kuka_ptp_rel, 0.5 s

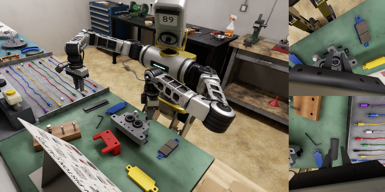R joints 108 59 -97 107 -78 96 35, 418 -269 149, 0 0 -100, 22 -98 0, 24. L joints 93 38 -81 133 99 -96 55, 287 104 116, 0 0 -100, 66 75 0, 23. Torso joints 361. Base. Camera 809 505 664, -63 -54 -56, -67 74 6

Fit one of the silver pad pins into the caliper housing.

R: PTP_REL {A1 -3.69, A2 -22.30, A3 1.03, A4 -21.73, A5 -0.09, A6 -1.79, A7 0.37}
L: PTP_REL {A1 1.64, A2 21.65, A3 1.31, A4 -1.93, A5 2.07, A6 -2.60, A7 -2.67}
L: GRIP(61.7)
